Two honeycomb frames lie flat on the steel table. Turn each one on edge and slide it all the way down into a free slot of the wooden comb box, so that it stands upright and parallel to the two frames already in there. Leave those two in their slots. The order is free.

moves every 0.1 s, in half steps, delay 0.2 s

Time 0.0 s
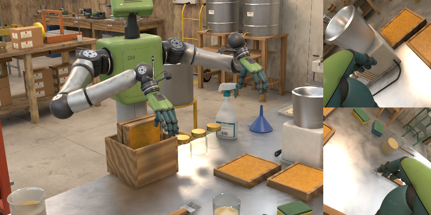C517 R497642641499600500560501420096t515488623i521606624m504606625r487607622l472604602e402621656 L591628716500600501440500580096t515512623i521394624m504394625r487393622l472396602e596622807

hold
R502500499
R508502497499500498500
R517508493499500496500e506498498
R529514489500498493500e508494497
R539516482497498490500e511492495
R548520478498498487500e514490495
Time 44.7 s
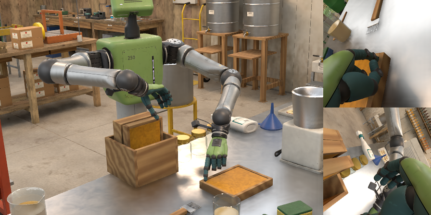C517 R493627645542590514535470589060t515509624i521584626m504584626r487584621l473587609e395587655 L539689638498600492532508594000t533422594i530393622m505460564r490462559l478463555e574623743

R528502470507526503500 L451514503506518498500i505503500
R527502469507526503500 L475498506508512497500i504502500
R527504469507526503500 L490478507508506497500i504500500
R527508469507524503500 L506456505504498499500i504499500
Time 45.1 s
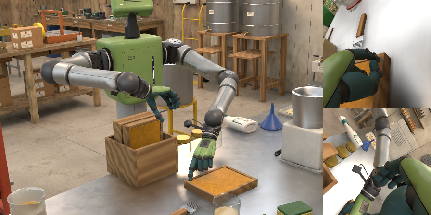C517 R499627639542590511553466578060t515509624i521584626m504584626r487584621l473587609e397587654 L529689638496600492543508590000t533422594i531395623m505460564r490462559l478463555e570624739

R528512470507524503500 L523446508504488502500i498497499
R529518472508526501500e515498497 L529466513505478507500i495496499
R528522470508526501500e515500497 L530488515503472508500i495496499
R528526470507526503500 L532502517504468509500
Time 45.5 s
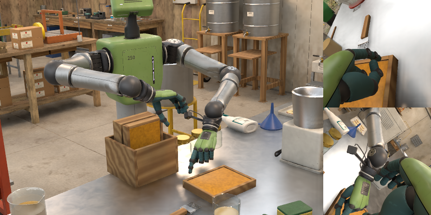C517 R505629632542590508567463565060t515509624i521584626m504584626r487584621l473587609e401588654 L531681639496600495539506592000t533422594i533393622m505460564r490462559l478463555e573620740

R528532470507524503500 L530502518504466509500i498499500
R528540467507526503500 L530502518504466509500i499500500
R530550469507526503500 L530502518504466509500
R528554470507526503500 L530504518504466509500e518498522
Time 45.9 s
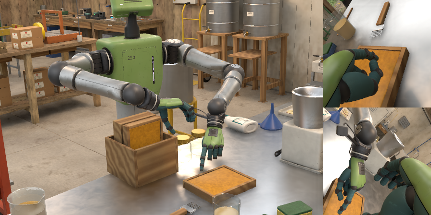C517 R511636625542591505578461548060t515509624i521584626m504584626r487584621l473587609e404589653 L537680643490599496515505599000t533422594i529390621m505460564r490462559l478463555e578618745

R526560471507524503500 L531502520504466509500
R526562471507524503500 L530502518504466509500
R527564473507524503500 L530504518503466510500
R526566474507522503500 L530502518503466510500
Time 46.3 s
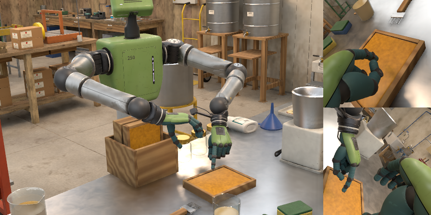C517 R517648619540592503587461531060t515509624i521584626m504584626r487584621l473587609e410594652 L544681647484599496489503599000t533422594i529390622m505460564r490462559l478463555e582618750

R524566475506520501500 L530502518504466509500
R523566474504520502500 L530504518504466509500
R521560475504520502500 L529502516504468509500
R519554479504518502500 L530502518504466509500
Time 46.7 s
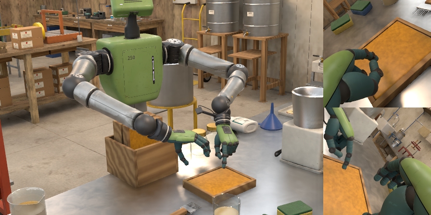C517 R523662613539592501591461514060t515509624i521584626m504584626r487584621l473587609e416601651 L550681651478597493463498593000t533422594i529390622m505460564r490462559l478463555e584621755

R517550483504516502500 L528502519504466509500e509500516
R515540487503514500500 L527504517503468508500
R511530487503510500500 L526502516503472508500
R505516494 L519502513502478506500
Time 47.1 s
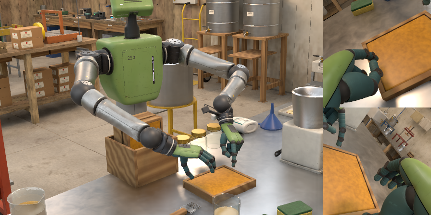C517 R527674608537593499593463501060t515509624i521584626m504584626r487584621l473587609e423608652 L556682655473596489442493581000t533422594i529390622m505460564r490462559l478463555e586622759

L513502508502484503500
L505500504
L501500502501498502500
hold
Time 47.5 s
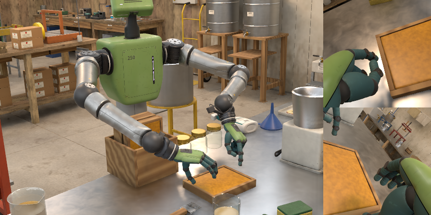C517 R528677607537593499593463498060t515509624i521584626m504584626r487584621l473587609e426611653 L560682657472595487430489571000t533422594i529390622m505460564r490462559l478463555e587623761

hold
hold
Re506486498
Re510474497
Re513472498
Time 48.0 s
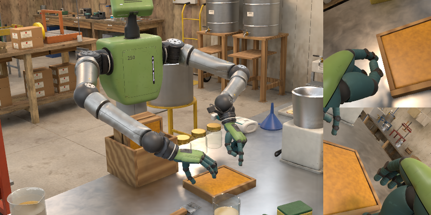C517 R528677607537593499593463498060t515509624i521584626m504584626r487584621l473587609e426611653 L560682657471595487430489571000t533422594i529390621m505460564r490462559l478463555e587623761

Re514474500
Re517474500
Re518474502
Re518474502
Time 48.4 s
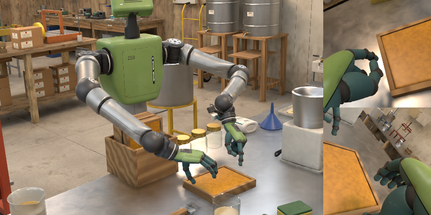C517 R528677607537593499593463498060t515509624i521584626m504584626r487584621l473587609e428606653 L560682657471595487430489571000t533422594i529390622m505460564r490462559l478463555e587623761

Re518476502
hold
hold
hold
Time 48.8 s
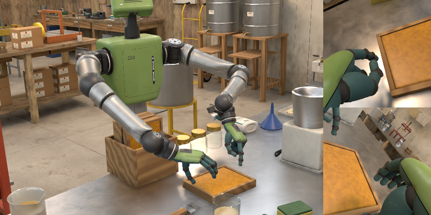C517 R528677607537593499593463498060t515509624i521584626m504584626r487584621l473587609e432600653 L560682657471595487430489571000t533422594i529390621m505460564r490462559l478463555e587623761

R502522499500502500500 L505518497
R503542498 L508534494500502500500
R507554500500504500500 L507540493500504500500
R512550503 L504534492
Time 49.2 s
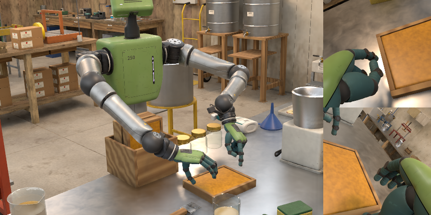C517 R528678607537593499593463497060t515509624i521584626m504584626r487584621l473587609e433601653 L560683657471595487430489571000t533422594i529390621m505460564r490462559l478463555e587623761

R520532510 L496522491
R526512516 L491508491
R530502521 L491500494
R531500522t503504501
